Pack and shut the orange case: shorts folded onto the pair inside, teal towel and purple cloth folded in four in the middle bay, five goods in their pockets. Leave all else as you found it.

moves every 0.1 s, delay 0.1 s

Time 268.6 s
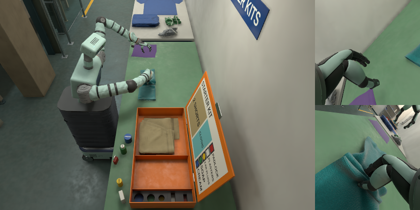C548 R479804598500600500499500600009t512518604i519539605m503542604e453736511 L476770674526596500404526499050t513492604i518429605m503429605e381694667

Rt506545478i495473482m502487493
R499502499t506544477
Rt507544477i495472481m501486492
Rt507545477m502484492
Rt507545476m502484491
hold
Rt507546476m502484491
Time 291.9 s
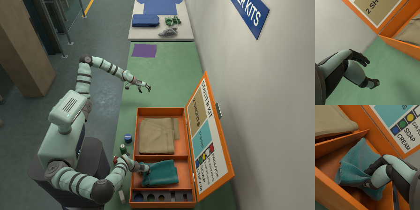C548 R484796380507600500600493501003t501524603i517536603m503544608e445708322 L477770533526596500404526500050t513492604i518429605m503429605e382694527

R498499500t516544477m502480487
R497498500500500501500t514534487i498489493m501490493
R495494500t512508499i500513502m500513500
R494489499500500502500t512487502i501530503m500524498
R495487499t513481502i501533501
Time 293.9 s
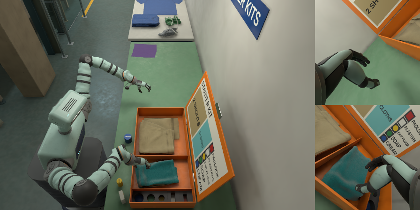C548 R479772378502600500600498501050t513508604i518570605m503571605e432693316 L477770533526596500404526500050t513492604i518429605m503429605e382694527

R497486493
R496487492
R497486492
R497487492500500501500
R496488492
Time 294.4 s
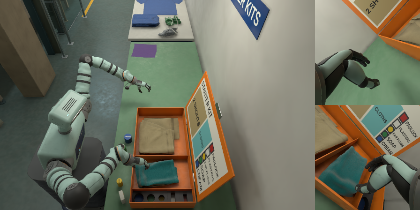C548 R477764374501600500600499501050t513508604i518570605m503571605e427690311 L477770533526596500404526500050t513492604i518429605m503429605e382694527

R496488492
R497489491
R497490492500500501500
R497491492
R497491493
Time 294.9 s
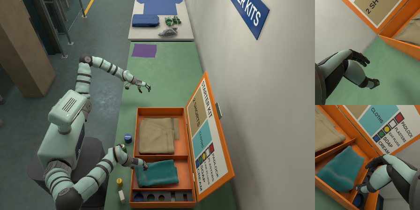C548 R476759370500600500600500501050t513508604i518570605m503571605e422689307 L477770533526596500404526500050t513492604i518429605m503429605e382694527

hold
hold
R499499499
hold
Rt500498500i500503500m500503500 L498496498t500502500i500498500m500498500
R500500501t500495500i500505500m500505500 L498487492500500501500t500505500i500495500m500495500
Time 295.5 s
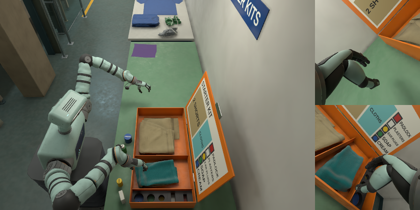C548 R476757369500600500600500501050t513508604i518570605m503571605e420689305 L477770533526596500404526500050t513492604i518429605m503429605e382694527

R502502503500501500500 L499477485500500503500m500496500
R502503503 L499476483500500503500m500497500
R502503502 L499479484500500503500
R501502503 L499481486
R501501503 L499481486499500502500e498492489
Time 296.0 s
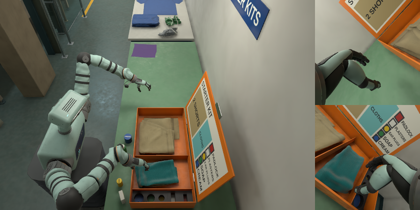C548 R477759371500600500600500500059t513503604i518575605m503576605e422689307 L477760526522598501402522499060t513497604i518425605m503424605e384683516

R501501503 L498479486499500503500e492498498
R501502503 L498478486500500503500e491500501
R501502503500501500500 L499478486500500502500e492500501
R502503503 L499477485500500503500e494500500
R503503503 L499474484500500503500e495499499
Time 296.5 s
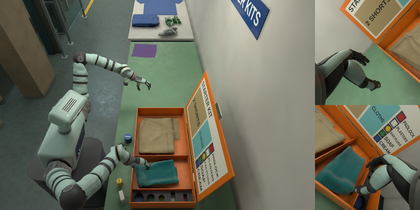C548 R478761373499600500600501499060t513503604i518575605m503576605e424689310 L477749518517599500401517499060t513497604i518425605m503424605e380681513

R502502503 L500478487500501502500e498499500
R499500501500500499500 L499489494
hold
hold
hold
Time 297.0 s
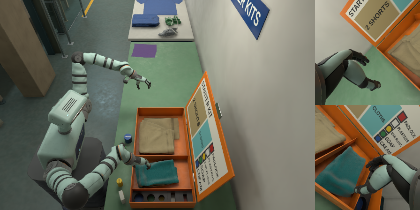C548 R479762374500600500600500499060t513503604i518575605m503576605e426689311 L477742514514599500401514500060t513497604i518425605m503424605e378680513

hold
L499498499
L500497498498500499500
L503494497495501495500
L507490495491501490500e497510512
L511486492487501485500e496514516
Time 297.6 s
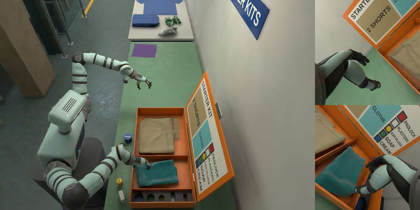C548 R479762374500600500600500499060t513503604i518575605m503576605e426689311 L479741513519598494402519500060t513497604i518425605m503424605e377682515

L515481491483500480500e495521523
L518477492480498476500e497528528
L520475493478496475500e502534531
L523477494476492476500e509539531
L525483494476489480500e518543529
